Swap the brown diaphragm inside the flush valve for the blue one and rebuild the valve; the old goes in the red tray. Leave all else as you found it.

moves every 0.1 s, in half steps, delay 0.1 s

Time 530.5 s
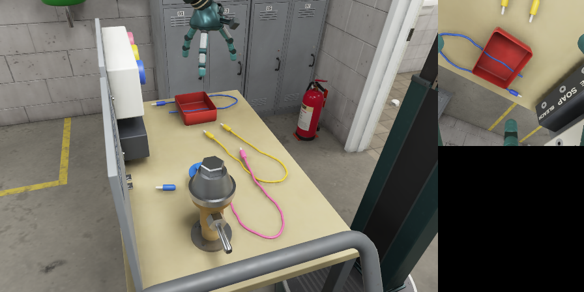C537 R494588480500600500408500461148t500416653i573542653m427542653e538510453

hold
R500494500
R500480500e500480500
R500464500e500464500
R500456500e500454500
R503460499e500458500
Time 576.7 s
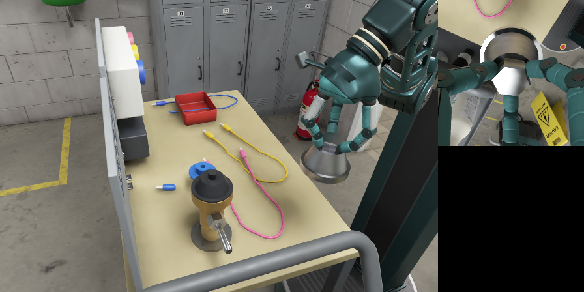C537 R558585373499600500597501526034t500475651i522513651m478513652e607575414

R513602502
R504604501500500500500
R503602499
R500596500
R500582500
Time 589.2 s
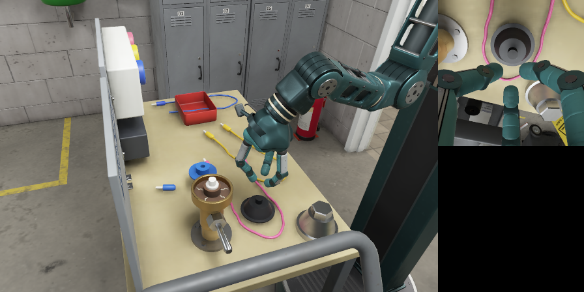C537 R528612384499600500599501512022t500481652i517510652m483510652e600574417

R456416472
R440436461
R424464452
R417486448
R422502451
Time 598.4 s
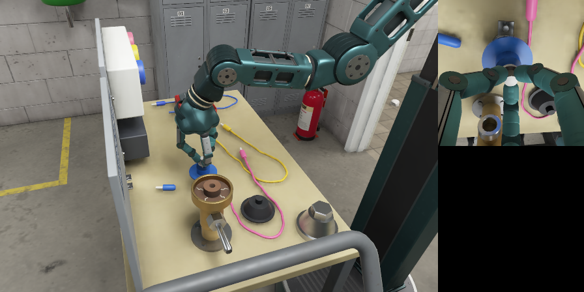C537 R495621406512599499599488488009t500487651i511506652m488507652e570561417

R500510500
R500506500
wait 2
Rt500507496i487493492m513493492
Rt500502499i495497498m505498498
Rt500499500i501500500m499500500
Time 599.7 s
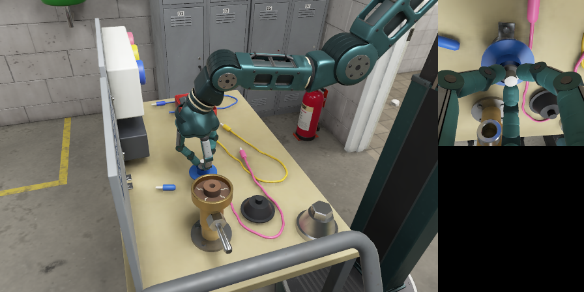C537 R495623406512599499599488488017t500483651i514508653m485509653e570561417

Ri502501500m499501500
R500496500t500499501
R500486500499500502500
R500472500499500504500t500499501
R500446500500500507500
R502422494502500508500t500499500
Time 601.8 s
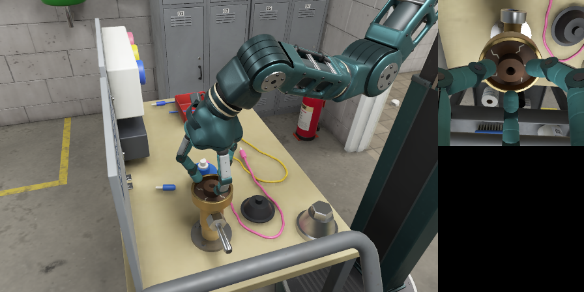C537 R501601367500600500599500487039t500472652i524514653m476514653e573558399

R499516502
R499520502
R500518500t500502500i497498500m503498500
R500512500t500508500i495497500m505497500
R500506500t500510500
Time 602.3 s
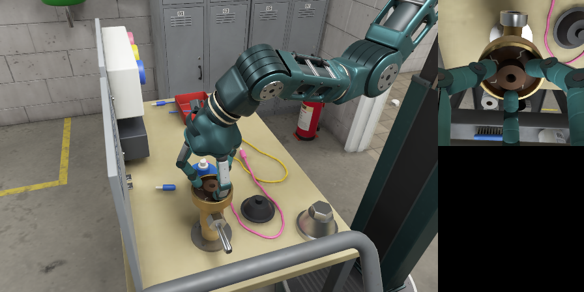C537 R501605367500600500599500487036t500473652i523513653m477513653e574558399

R500504500t500505500i495497500m505497500
Rt500505497i491495496m508495496
Rt500516491i476487486m523487486
Rt500527484i465480474m535480474
Rt500530482i463479471m537479471
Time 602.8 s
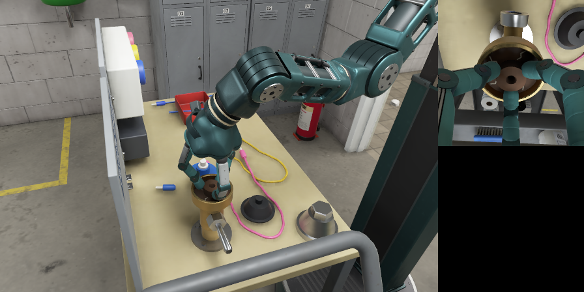C537 R501606367500600500599500488028t500478652i519511652m481511652e574558399

Rm536479473
hold
Rt500528483
hold
R500496500
R500486500
R500474500
R500464500
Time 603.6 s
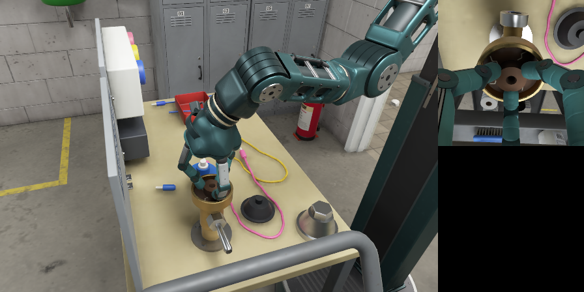C537 R501605367500600500599500488026t500479651i519511652m481511652e574558399

R500458500
R500450500
R502440501500496500500
R501428503500492500500
R498434528500496500500
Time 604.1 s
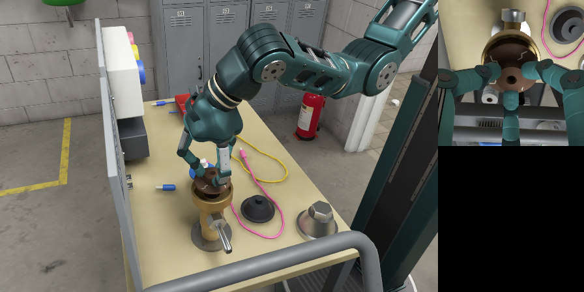C537 R501595367500600500599500489026t500479651i519511652m481511652e572557398

R495464567501506503500
R490486595502514504500
R490500610502520504500
R488504613499524504500
R490508612501526506500
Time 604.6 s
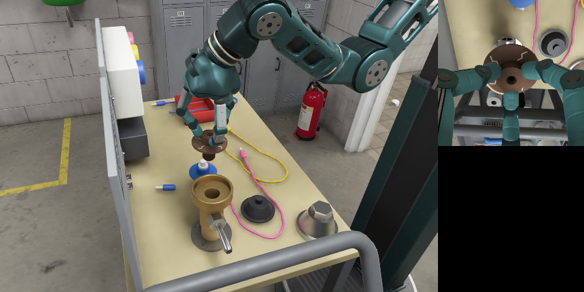C537 R499586385497600501598503482026t500479651i519511652m481511652e571559406

R490508610501526506500
R488506609501524506500
R487506610501524506500
R489506611502524504500
R489506611502526504500
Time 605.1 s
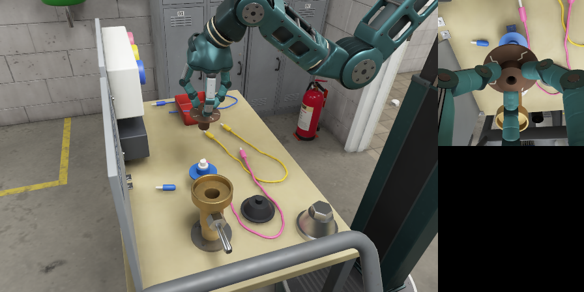C537 R496587414492600502591508460026t500479651i519511652m481511652e573563418

R487506610501524506500
R489510611501524506500
R490514610501522506500
R489518607502520504500
R488526606502516504500
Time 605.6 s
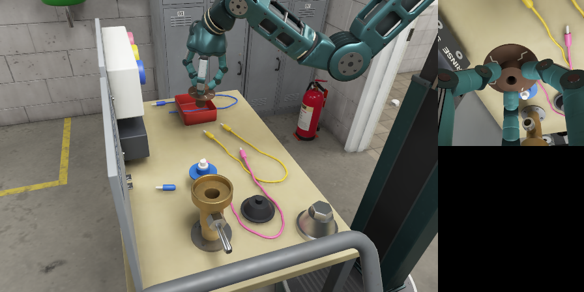C537 R492590444488599504580512441026t500479651i519511652m481511652e573563429

R489534604502514504500
R490542602502512504500
R491548598501508503500
R488554594501504503500
R490556588
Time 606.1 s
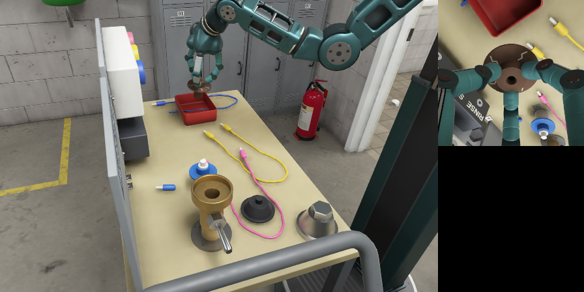C537 R489600472487599506572514432026t500479651i519511652m481511652e572561440

R491556579502502501500
R493546563
R493530541
R497516522
R500506507
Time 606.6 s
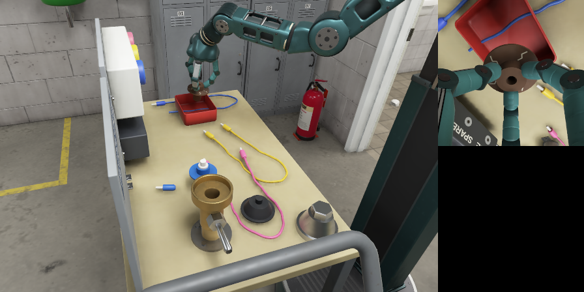C537 R487613491486599506571514431026t500479651i519511652m481511652e568557449

hold
hold
hold
R500510500
R500520500
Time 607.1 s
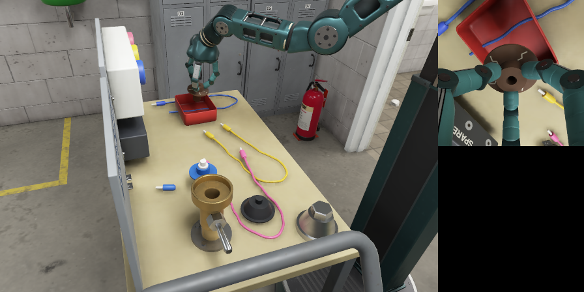C537 R487613492486599507571515431026t500479651i519511652m481511652e568557449

R499536502
R499546502
R502546501
R500538500
R500526500
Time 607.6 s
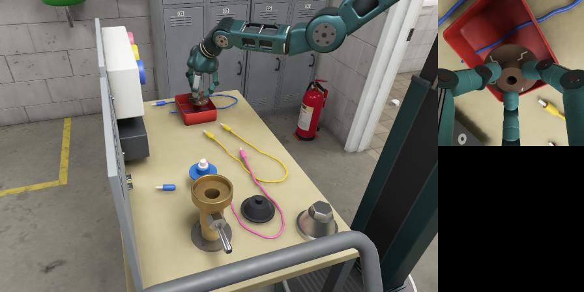C537 R487623492486599507571515431026t500479651i519511652m481511652e567555450

R500516500
R500510500
R500508500t500521489i471484481m529484481
Rt500508497i489494495m511494495
Rt500499500i500500501m500500501
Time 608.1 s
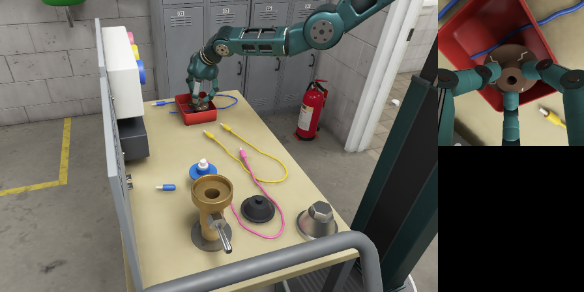C537 R487627492486599507571515431027t500479651i519511652m481511652e565554451

Rt500499500i501501500m499501500
Rt500499500i501501500m499501500
Rt500499499i502501499m499501499
Rt500495500i505503500m496503500
Rt500493500i506503500m495503500
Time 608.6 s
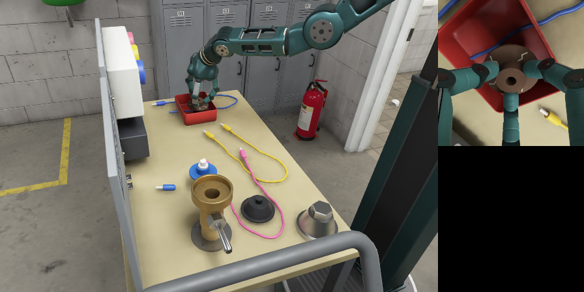C537 R487628492486599507571515431033t500476651i521512652m478513652e565554451

Rt500494501i504502500
Rt500498501i502501500
hold
hold
hold
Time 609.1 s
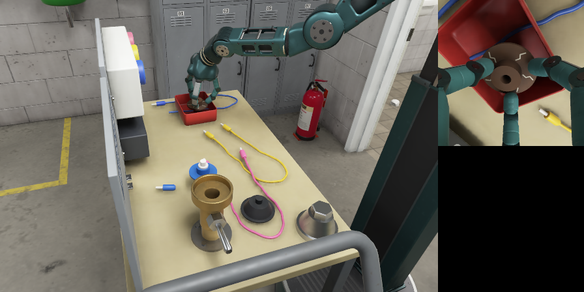C537 R487628492486599507571515431044t500470652i526515652m474515652e565554451

R500488500499500497500
R500474500497500493500
R498450499495500489500
R500434490493500485500
R500432461491500484500
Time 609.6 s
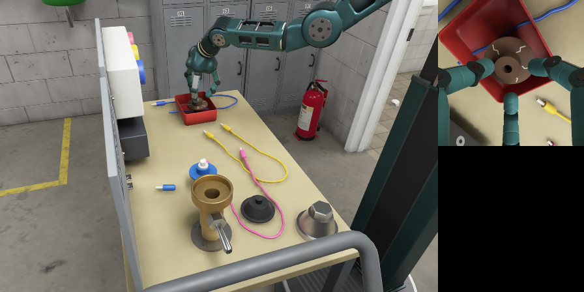C537 R487620492492600505571509430044t500470652i526515652m474515652e564553451

R504444430493500485500
R509466406
R510488395498500496500
R510500390
R509500392
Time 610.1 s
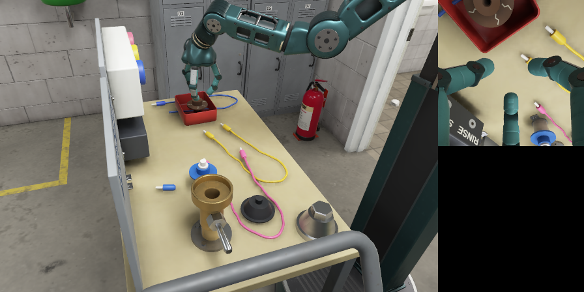C537 R489610470499600500572501430044t500470652i526515652m474515652e565556443

R510502395
R510502395
R509500392
R509500392
R509500392
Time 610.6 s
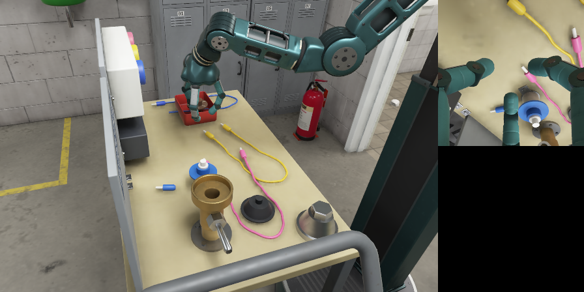C537 R491611442499600500572501430044t500470652i526515652m474515652e570561429

R511502393
R511500393
R510502395
R506514407
R506526424
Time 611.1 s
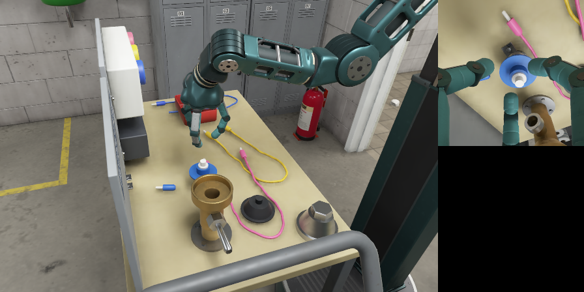C537 R494611413500600500572501430044t500470652i526515652m474515652e571561417

R504530456
R501526484
R501516498
hold
hold
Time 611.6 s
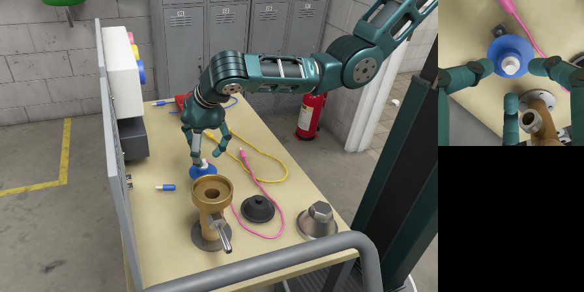C537 R495617405500600500572500430044t500470652i526515652m474515652e571560412

R500500500
R500502500t500501500
R499510502t500501500m501500500
R499518502t500499500
R499528502t500499500
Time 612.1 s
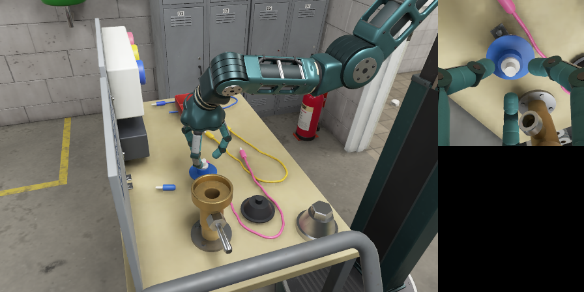C537 R495619406500600500572500430043t500471652i526515652m474515652e571560413

R499536502
R500534500
R500524500
R501512498
R500504500
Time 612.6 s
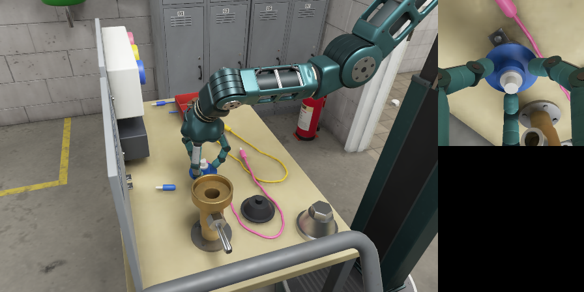C537 R495626406500600500572500430043t500470652i526515652m474515652e570560412

hold
Rt500503500i498499500m502499500
Rt500508500i493496500m507496500
Rt500512500i490494500m510494500
Rt500511500i490494500m510494500
Rt500504498i495497498m505497498
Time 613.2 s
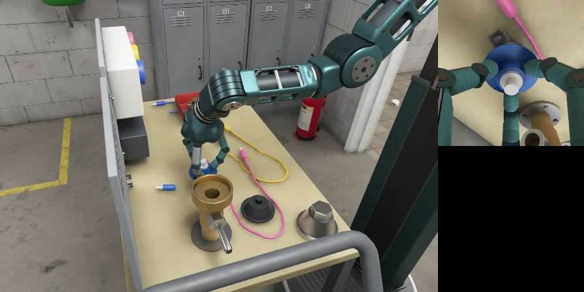C537 R495626406500600500572500430032t500476653i521512653m479512653e570560412

Rt500512493i484491490m516491490
Rt500520488i474485482m526485482
Rt500522488i473484482m527484482
Ri474485483m526485483
hold
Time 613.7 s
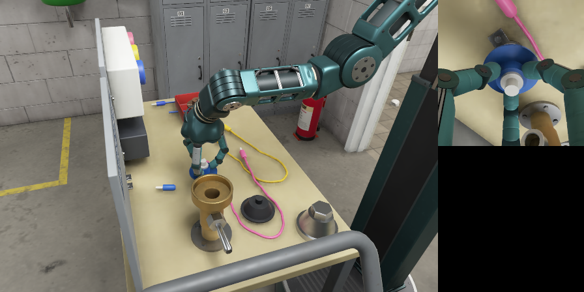C537 R495626406500600500572500430027t500479652i519511651m481511652e570560412

hold
R500486500
R500472500
R500460500
R500450500
R500430500
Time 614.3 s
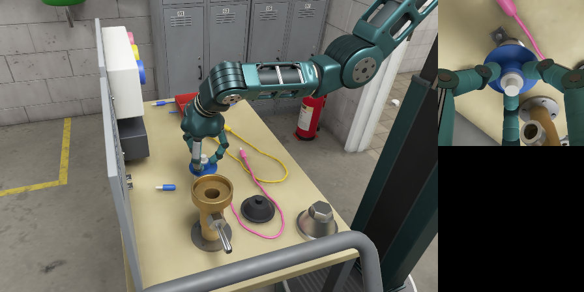C537 R495621406500600500572500430027t500479652i519511651m481511652e571560413

R498412499
R501398496
R502394487
R505404462
R509420434
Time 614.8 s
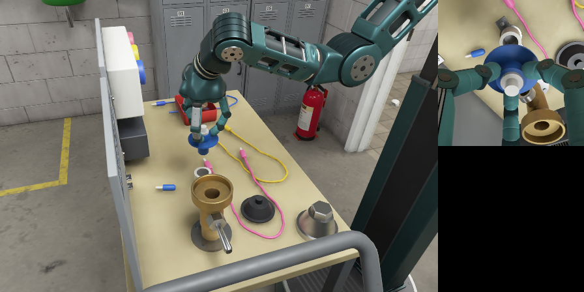C537 R495595404499600500572500430027t500479652i519511651m481511652e567557410

R515448408
R517474395
R518492389
R518502393
R514526413498500499500
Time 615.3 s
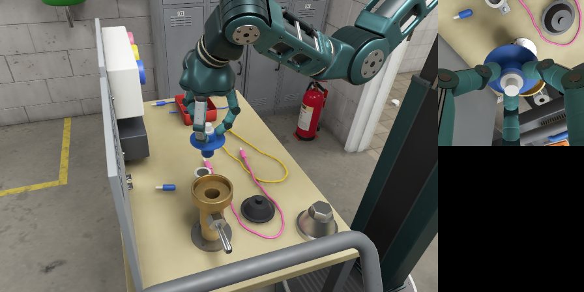C537 R498586381500600500572500430027t500479652i519511651m481511652e565551398

R509548441
R506550470
R501536491
R500520500
hold
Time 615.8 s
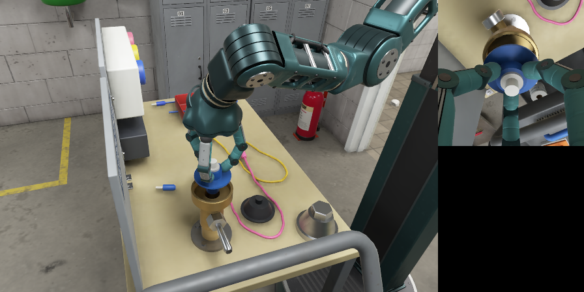C537 R501595367500600500572500430027t500479652i519511651m481511652e567549392

hold
hold
R499502502
R501506503
R501508503
R500508500
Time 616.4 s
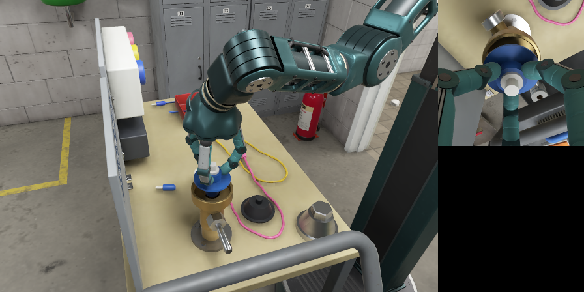C537 R501597367500600500572500430027t500479652i519511651m481511652e567549392

R500510500
R500510500
R500512500
R500516500
R500518500
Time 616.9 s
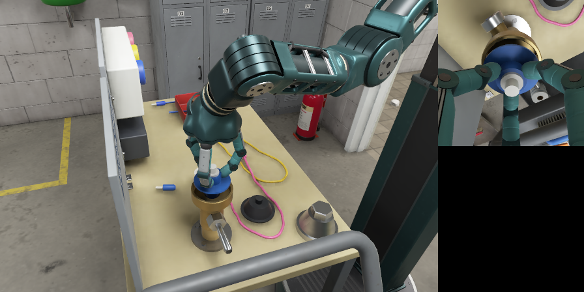C537 R501598367500600499572500430027t500479651i519511651m481511651e567550392

R500520500
R502520501
R502518501
R502518501
R500518500
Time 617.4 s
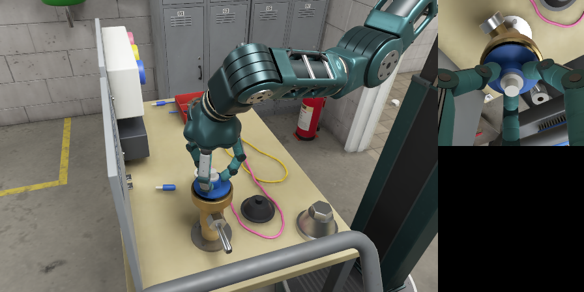C537 R501601367500600499572500430027t500479651i519511651m481511651e567550392

R500518500
R500518500
R502518501
R502518501
R500518500
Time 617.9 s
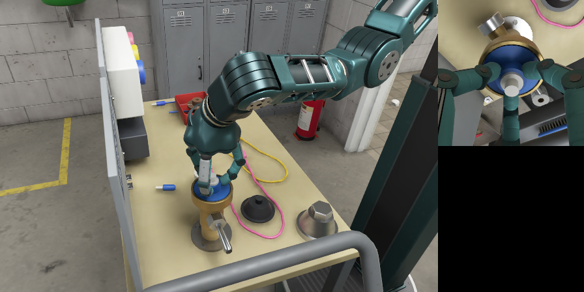C537 R501604367500600499572500430027t500479651i519511651m481511651e568550392

R500518500
R500518500
R502518501
hold
R500514500
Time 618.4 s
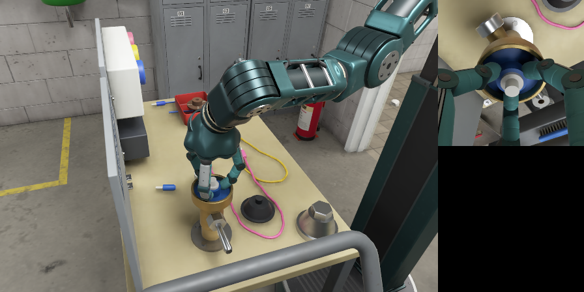C537 R501606367500600499572500430027t500479651i519511651m481511651e568550392

hold
R502512501501500498500
hold
hold
R502504501
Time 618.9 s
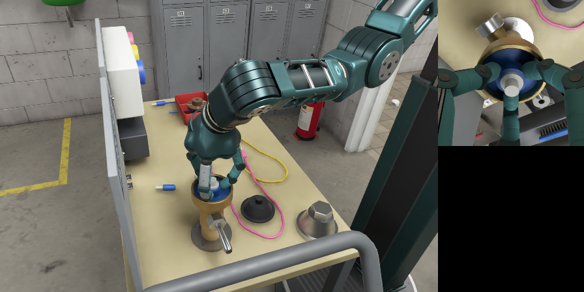C537 R501606367499600500572500430027t500479651i519511651m481511651e568550392

R502498501t500515493i480489489m520488489
R500498500t500505498i493496497m507496497
Rt500499500i501500500m500500501
Rt500499500m499500500
Rt500499500i501501500m499501500
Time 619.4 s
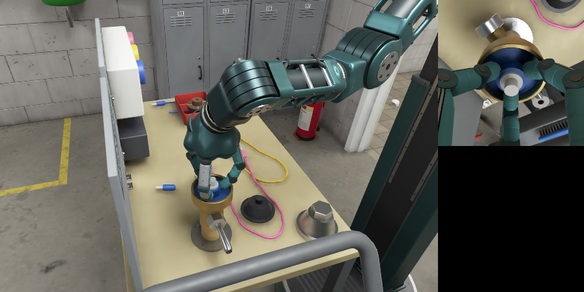C537 R501606367500600500572500430029t500477652i520512652m480511652e568550392

hold
Rt500499499i501501499m499500499
R500496500t500498499m499501499
R500490500i501501500
R500482500t500499500
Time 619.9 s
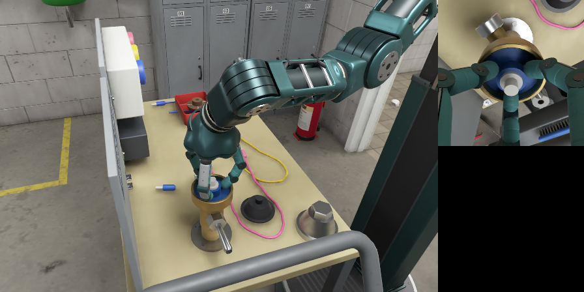C537 R501605367500600500572500430034t500475651i522513651m478513651e568550392

R502472501t500498501i502501501m498501501
R505454503t500498501
R513440509502500501500t500500501i500500501m500500501
R542454527t500503501i497498501m503498501
R571480544
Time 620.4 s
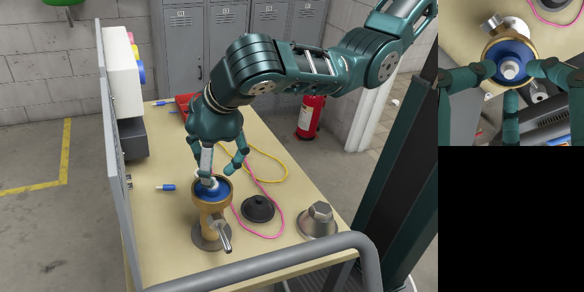C537 R502596368500600500572500430038t500473652i524514652m476514652e568551392

R586502555t500502500i499499500m501499500
R588516556t500506498i492495497m508495497
R574542548t500502500i498499500m502499500
R559570538t500505498i493496497m507496497
R537590523t500499501i502501501m498501501
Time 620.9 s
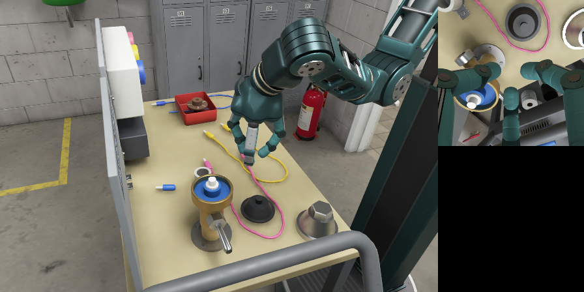C537 R522597381499600500572501430024t500479651i517510651m483510651e585566403

R523598513
R510592507
R505582503
R502558501
R500536500
